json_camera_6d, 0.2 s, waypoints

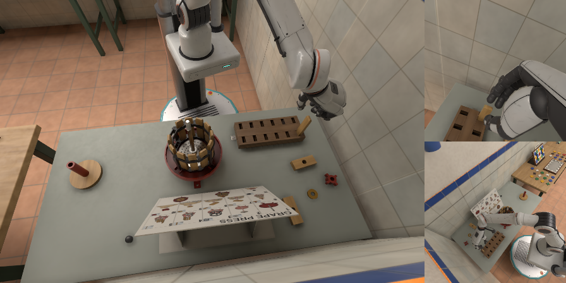R 347 -128 716, -2 24 97, 100 -3 3, 25, tips 21 44 176, 34 90 179, 9 89 178, -14 57 93, -30 55 85. Base. Camera 806, 0 -48 -88
{"arm": {"position": [0.347, -0.128, 0.716], "rotation": [-0.034, -0.971, 0.238, 0.999, -0.027, 0.031], "gripper": 0.025, "thumb": [0.021, 0.044, 0.176], "index": [0.034, 0.090, 0.179], "middle": [0.009, 0.089, 0.178], "ring": [-0.014, 0.057, 0.093], "little": [-0.030, 0.055, 0.085]}, "base": [0.000, 0.000, 0.000]}

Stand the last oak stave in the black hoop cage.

{"arm": {"position": [0.381, -0.115, 0.746], "rotation": [-0.108, -0.965, 0.239, 0.994, -0.097, 0.055], "gripper": 0.025, "thumb": [0.021, 0.043, 0.176], "index": [0.034, 0.090, 0.179], "middle": [0.009, 0.089, 0.178], "ring": [-0.014, 0.056, 0.093], "little": [-0.029, 0.055, 0.084]}, "base": [0.000, 0.000, 0.000]}
